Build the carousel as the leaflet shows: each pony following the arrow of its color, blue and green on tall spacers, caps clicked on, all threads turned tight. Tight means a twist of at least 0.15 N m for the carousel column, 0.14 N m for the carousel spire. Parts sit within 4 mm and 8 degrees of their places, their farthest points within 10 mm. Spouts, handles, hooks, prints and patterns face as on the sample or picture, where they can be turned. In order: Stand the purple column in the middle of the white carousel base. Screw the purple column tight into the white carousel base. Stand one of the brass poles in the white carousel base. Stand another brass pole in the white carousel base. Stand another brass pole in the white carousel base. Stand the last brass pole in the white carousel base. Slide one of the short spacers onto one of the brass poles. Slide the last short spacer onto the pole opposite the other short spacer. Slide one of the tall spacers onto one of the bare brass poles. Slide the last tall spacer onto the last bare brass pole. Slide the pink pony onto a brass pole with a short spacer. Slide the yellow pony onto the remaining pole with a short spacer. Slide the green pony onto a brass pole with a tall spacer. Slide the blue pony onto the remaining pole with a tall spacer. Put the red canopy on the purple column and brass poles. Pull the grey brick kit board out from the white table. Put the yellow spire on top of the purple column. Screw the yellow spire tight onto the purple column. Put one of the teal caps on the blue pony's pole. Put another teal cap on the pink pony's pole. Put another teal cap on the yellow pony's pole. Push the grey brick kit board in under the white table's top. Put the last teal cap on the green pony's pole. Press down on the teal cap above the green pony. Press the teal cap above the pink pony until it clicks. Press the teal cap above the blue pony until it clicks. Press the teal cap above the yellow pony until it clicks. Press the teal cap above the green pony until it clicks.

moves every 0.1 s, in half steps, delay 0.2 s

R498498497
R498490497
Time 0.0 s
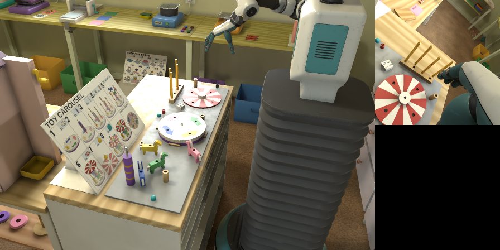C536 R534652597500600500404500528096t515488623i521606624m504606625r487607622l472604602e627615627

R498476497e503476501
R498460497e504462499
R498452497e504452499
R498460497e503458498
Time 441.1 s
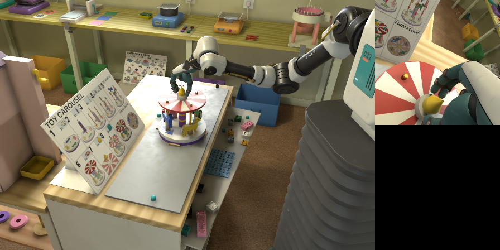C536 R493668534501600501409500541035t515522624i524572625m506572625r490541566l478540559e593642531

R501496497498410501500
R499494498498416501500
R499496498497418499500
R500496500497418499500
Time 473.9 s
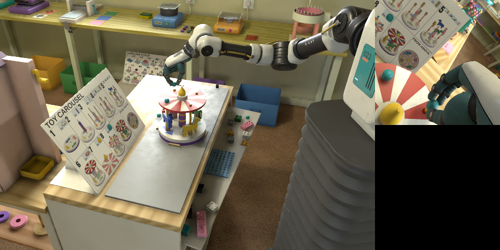C536 R485667548496600502401496511010t515533625i524558625m506559626r490542557l478541552e590633538

hold
R501498497
hold
R499502498501502497500
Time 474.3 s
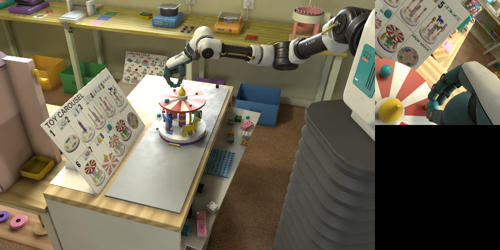C536 R485668549496600502401496512010t515533625i524558625m506559626r490542557l478541552e590633538

R498508497500502493500
R498510497
R499510496
R501510497
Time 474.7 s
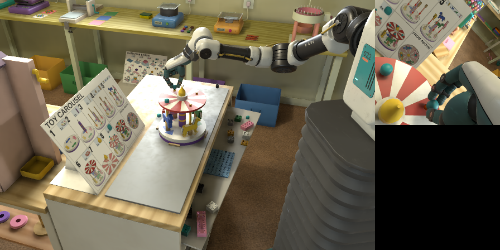C536 R485670549499600501401499513010t515533625i524558625m506559626r490542557l478541552e588635535

R502510499
R502504499
hold
hold
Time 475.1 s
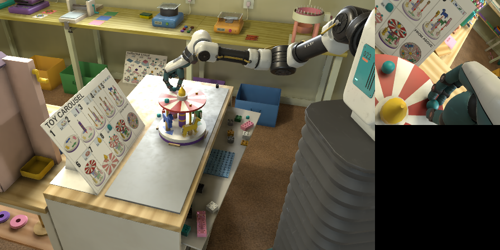C536 R485672549499600502401499513010t515533625i524558625m506559626r490542557l478541552e588636534

Rt501505499i499498499m500497499
Rt500501500i500500501m500499500
Rt500498500i500502500m500502500
Rt500496500i500504500m500505500
Rt500493499i500508499m500508499r500500502l500499502
Rt500495499r500500503
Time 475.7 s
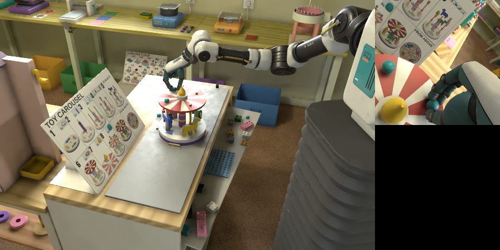C536 R485672549499600502401499513015t515531626i524560625m506561626r490542557l478541552e588636534

Rt500498499i500503500m500502500r500500504l500498505
Rr500498505
R502486496t500502500r500498504l500500503
R501472497r500498503l501500502
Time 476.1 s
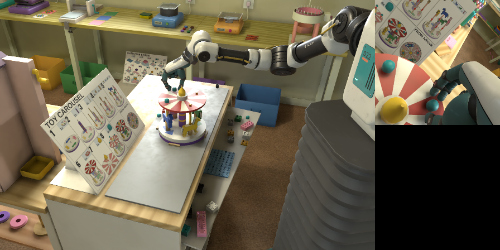C536 R485672549499600502401499513025t515527624i524566625m506566626r490542562l478539556e588636534

R502462499r500500502l501500502
R502460499r500500502
R502468499
Rl500500501
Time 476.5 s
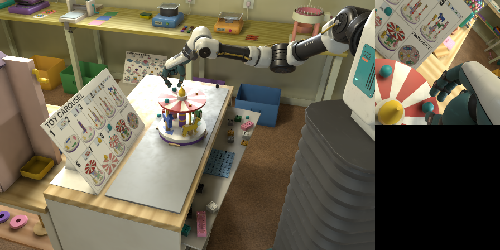C536 R485666549499600502401499513023t515528625i524566625m506566626r490540565l479539559e588633536

hold
hold
R514492510500508500500t500497500i500502500m500502500
R529488522500516500500
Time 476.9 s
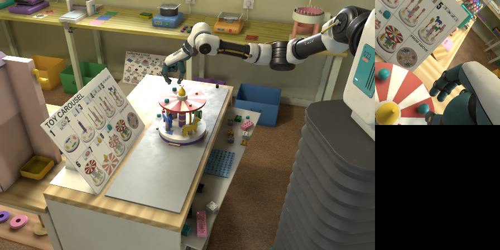C536 R485665549499600502401499513023t515528625i524566625m506566626r490540566l479539560e588633537

R544492538500526500500i500502500
R554504545500534500500
R559528549500538500500
R558554548498536501500
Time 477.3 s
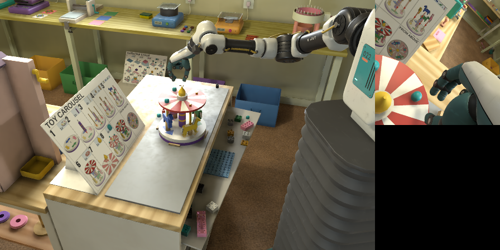C536 R492664556500600502405499530027t514525625i524568625m506568626r490540566l479539560e597624546

R552578542498532501500
R543592536500528500500
R536596529499524498500
R531592525499522498500
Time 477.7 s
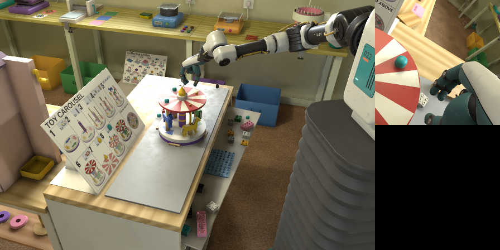C536 R503679565499600501414499551028t514525625i524568625m506568626r490540566l479539560e606623548

R524570518500516500500
R518550512501510502500
R509524506501506502500
hold
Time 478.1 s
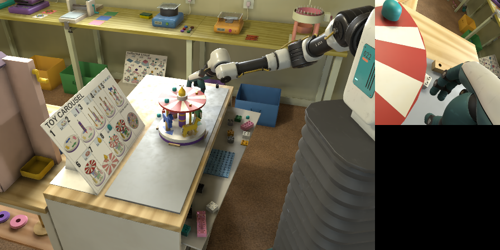C536 R508695570500600501421499561028t514525625i524568625m506568626r490540566l479539560e608634541

R501496497
hold
B500500499
B500500489
B500500472
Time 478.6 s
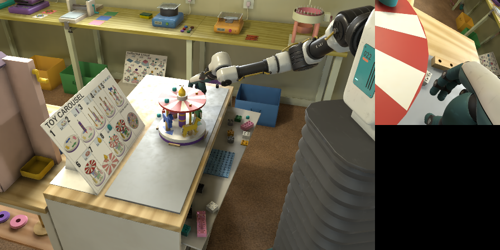C536 R509697570499600501422499562028t514525625i524568625m506568626r490540566l479539560e608635541

B500500455
B499500444
B499499444
B499499452
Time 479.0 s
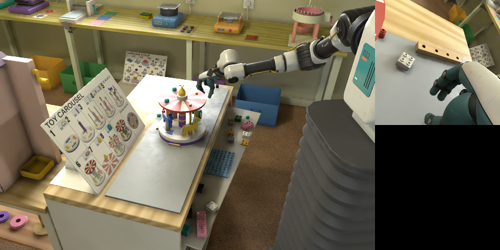C536 R525697583499600501429499571028t514525625i524568625m506568626r490540566l479539560e621635542

B500500468
hold
hold
hold
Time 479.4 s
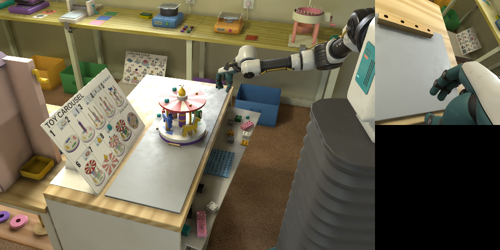C536 R542697592499600501437499577028t514525625i524568625m506568626r490540566l479539560e632635542

hold
hold
hold
hold
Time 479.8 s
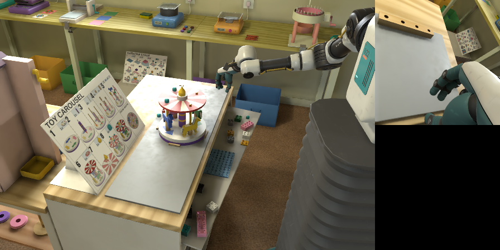C536 R541697592499600501436499577028t514525625i524568625m506568626r490540566l479539560e632635542

hold
R516510499500504500500
R536528503500506500500
R559546506501510502500
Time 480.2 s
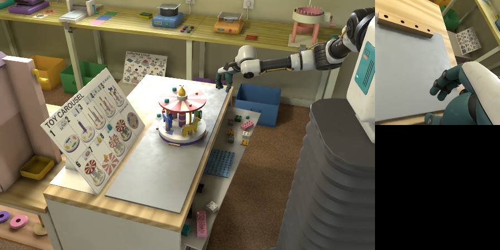C536 R542698592499600501437499578028t514525625i524568625m506568626r490540566l479539560e632635542

R572556507503514501500
R582564508503516501500
R584566506501516502500
R587568507501516502500
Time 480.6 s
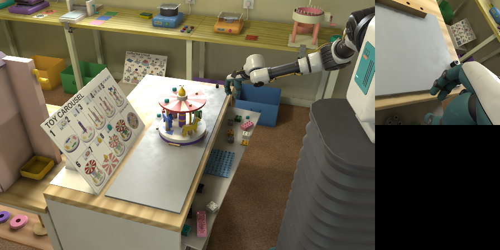C536 R556709593499600502444498583028t514525625i524568625m506568626r490540566l479539560e641635540

R584568506503516501500
R579566507503516501500
R575564508501514502500
R549552508500510500500
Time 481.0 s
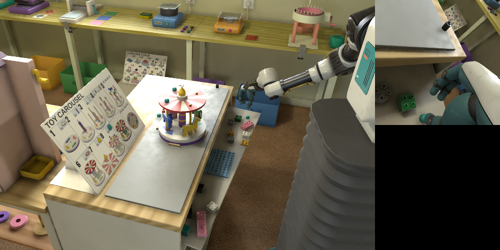C536 R574724595498600503455496589028t514525625i524568625m506568626r490540566l479539560e648639535

R518538509502508499500
R482524509
R467516508
R472504505
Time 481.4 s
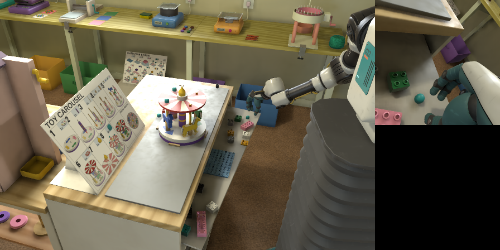C536 R579734598498600504460496592028t514525625i524568625m506568626r490540566l479539560e644645530

hold
hold
hold
hold
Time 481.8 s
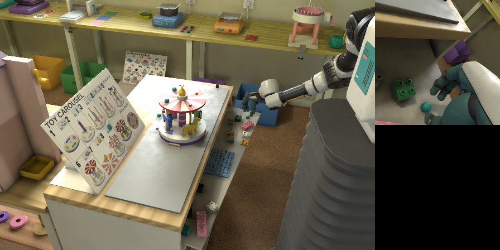C536 R576735599498600504460496592028t514525625i524568625m506568626r490540566l479539560e640647529

hold
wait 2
R497510502
R497526507
R495534503
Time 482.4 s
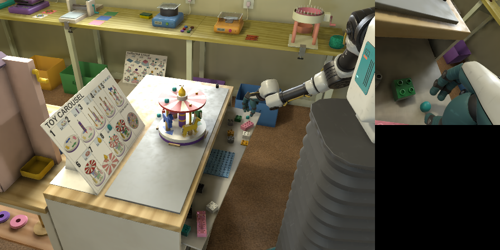C536 R576735599498600504460495591028t514525625i524568625m506568626r490540566l479539560e639647529

R497530499
R498516497
hold
hold
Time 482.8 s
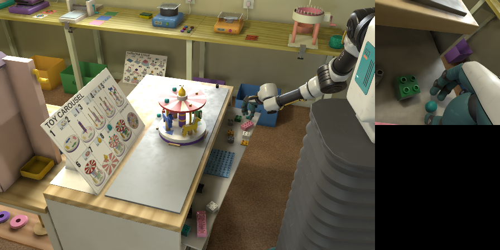C536 R575742600498600504460496592028t514525625i524568625m506568626r490540566l479539560e632651525

Rt501501500
hold
Rt501506500i500495500m500494500
Rt500506500
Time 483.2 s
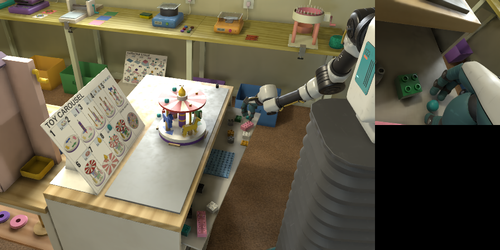C536 R575742600498600504460496592027t515525625i524568625m506568626r490540566l479539560e632651525

Rt500506500i500495500m500494500
Rt500505500i500495500m500494500
Rt500505500i500495500m500494500
Rt500506499i500495500m500494499
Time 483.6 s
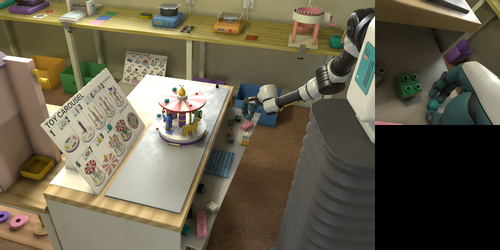C536 R575742600498600504460496592015t515531625i524562625m506561626r490540566l479539560e632651525

Rt500501499i500495500m500500499
Ri500495500
Rt500506498i499499499m500496498
Rt501510498i499499499m500494498r500500497l500500498
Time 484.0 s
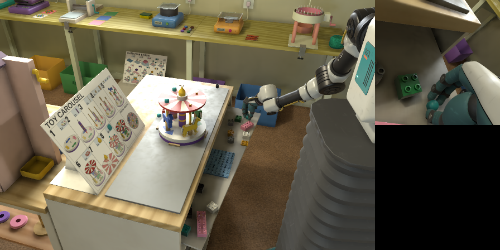C536 R575742600498600504460495592012t515531625i524557626m506560626r490540566l479539560e632651525

Rt501509499l501500497
Rm500496499r500500497
Rt500507498i499497499r500500497l501501497
Rm500495498
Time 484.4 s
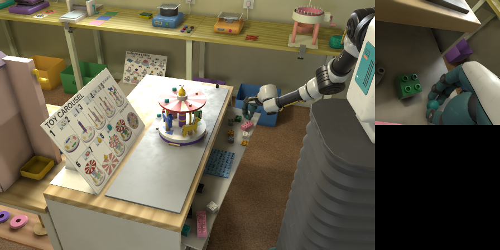C536 R575742600498600504460495592011t515533625i524558626m506559626r490540563l479539556e632651525

hold
R501488497r500501498l500501499
R503468498
R508448497
R511436495
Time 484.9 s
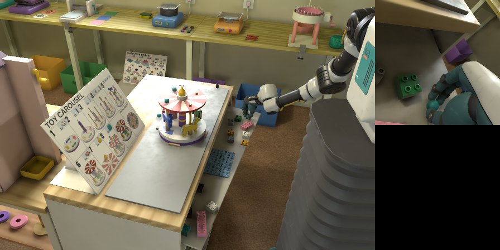C536 R576739600498600504460495592011t515532625i523558625m506559626r490541560l479541554e635650527

R517434486
R525436473t500508498i500497499
R512434461500498500500t500509498l500500499
R475428452502496499500m500494498r500501498
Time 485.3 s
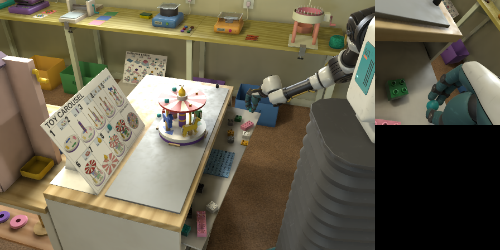C536 R579727597498600505460495592011t515532625i524558625m506559626r490541560l479541554e649639534

R444422449501494497500
R431420447501494497500i499497499l500500499
R431420447501494497500
R433422446501494497500
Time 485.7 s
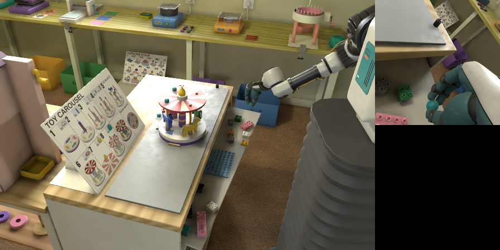C536 R571711587499600506457495590011t515533625i524558625m506559626r490542558l478541553e652628542

R433422446501494497500
R434422448501494497500
R432420449502494499500t500508498m500495498
R432420449503494498500t500507498i500498499
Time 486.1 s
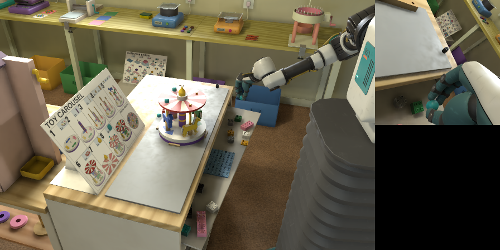C536 R557696576501600506453495588011t515533625i524558625m506559626r490542558l478541553e647626545

R433424446502494496500r499500501l501500501
R432426445501494497500
R431432440502492499500
R429440434502492499500
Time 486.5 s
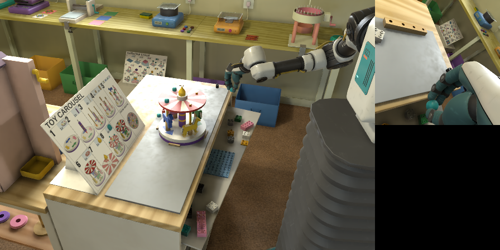C536 R543680566502600508449495586011t515532625i524558625m507559626r490542559l479541553e636638539

R428450428501492497500
R426458422499490498500
R425468418499488498500
R426476415499488498500
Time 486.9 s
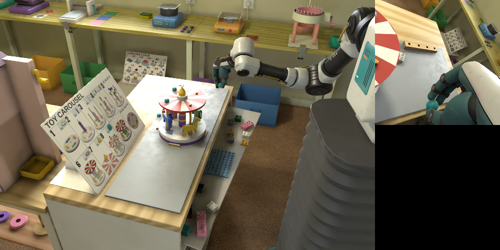C536 R529669551503600508444495583011t515532625i524558625m507559626r490542559l479541554e615654519

R428484414500488500500
R429486413500488500500
R432486416499488498500
R433486418497488499500
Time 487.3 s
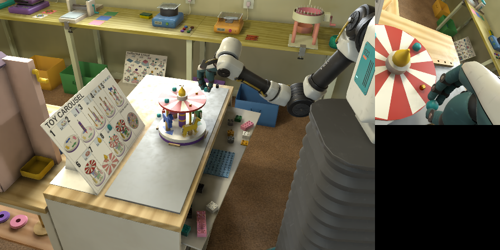C536 R513666534503600507437496577011t515532625i524558625m507559626r490542559l479541554e595659495

R444496431498492501500
R465512456498494501500
R486518478
R497512492
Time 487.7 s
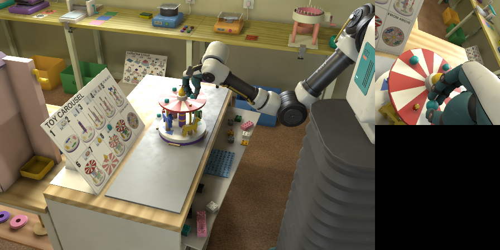C536 R501666520503600506432498573011t515532625i524558625m507559626r490542559l479541554e585656481

R502502496501500502500
hold
hold
R501502497499500498500
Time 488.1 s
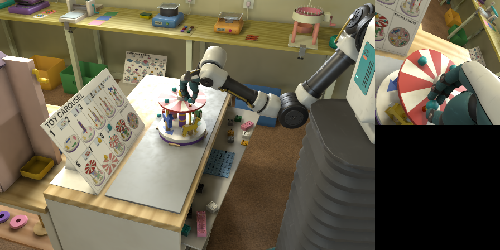C536 R501668519503600506431497573011t515532625i524558625m507559626r490542559l479541554e585656480

R502508499498500494500
R503510501
R502510499
R503510498
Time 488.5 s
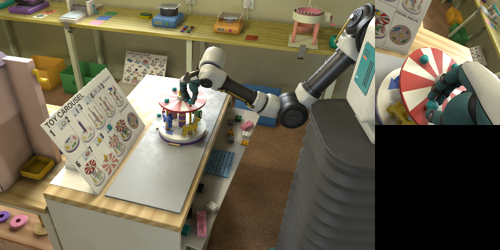C536 R501670519505600506431500573011t515532625i524558625m507559626r490542559l479541554e585656481

R503508498
R503504498
hold
hold
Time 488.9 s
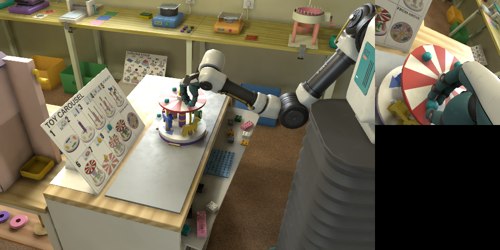C536 R501672519505600506431500573011t515532625i524558625m507559626r490542559l479541554e586656480

hold
hold
hold
R503498498
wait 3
Rt501504499i500499500m500497499
Rt500499500i500499500m500499500
Rt500498500i500502500m500502500
Rt500496500i500505500m500505500
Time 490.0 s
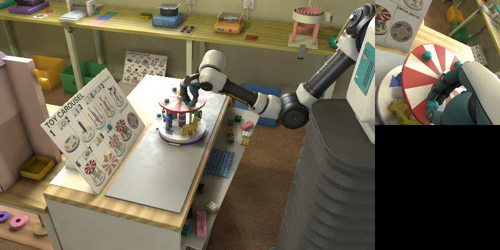C536 R501672519505600506431500573012t516532625i524558625m507559626r490542559l479541554e586657480

Rt500495500i500508500m500509500r500500502l500499501
Rt500497499m500507499
Rt500499499m500503499l500500502
Ri499501500m500499499r500500502l500500502
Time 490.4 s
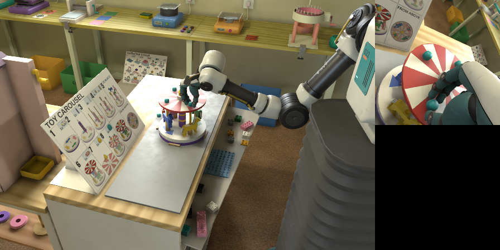C536 R501672519505600506431500573022t515527625i524564625m507565626r490542560l478540554e586657480

R502488496t500501500
R502472496r500500502l500500502
R502462499r500500502
R502460499500500500500r500500502l501500502
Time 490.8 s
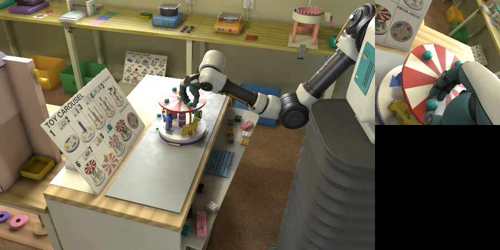C536 R501671519505600506431500573024t516527624i524566625m507566625r490542562l478540556e585656480

R502470499
Rr500499501
Rr500499501l500499501
hold
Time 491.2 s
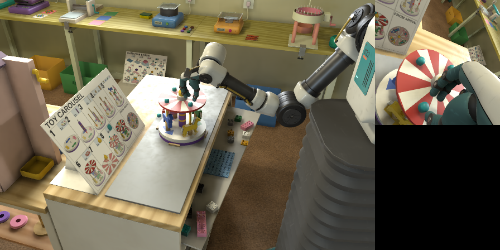C536 R501665519505600505431500573023t516528624i523566625m507566625r490542564l479540558e583655481

Rr500499501
R501486497
R501472497
R502462496l501500500
R503462498
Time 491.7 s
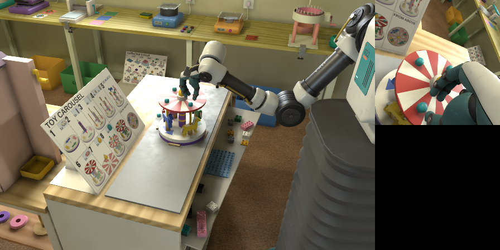C536 R501663519505600506431500573023t516528624i523566625m507566625r490540566l478539559e582654481

R503470498
hold
hold
hold
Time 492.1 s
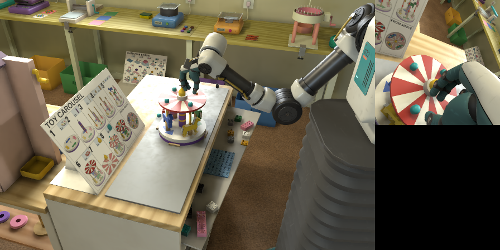C536 R501657519505600505431500573023t516528624i523566625m507566625r490540566l479539559e579653481

R501496497t499499501i500502501m499499500
Rt499491502i499512503m499493496
Rt499477502i497526502m498479476
Rt500467499i493532498m500478459
Rt500469497i493527496m500488462
Rt501481496m501498477
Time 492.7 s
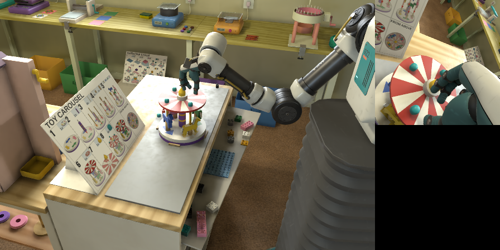C536 R501657519505600505431500573039t514513627i522585628m505550610r490540566l479539559e579652481

Rm501499491
Rm500500494
Rt500499500
Rm500501497
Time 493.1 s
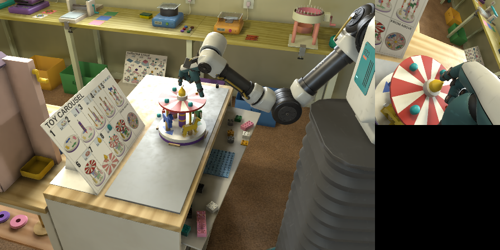C536 R501657519505600505431500573070t515489623i516605624m506543578r490540566l479539559e579652481

hold
hold
hold
hold
